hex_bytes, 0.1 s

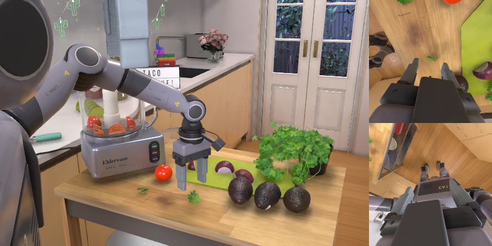R -68 52 418, 0 100 0, 32 0 -95, 94. L 11 472 902, -1 100 0, 78 1 62, 60. Camera 538, -1 32 95, 100 2 0

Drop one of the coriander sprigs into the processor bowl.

8008008008008008000007F58068918008008005C9
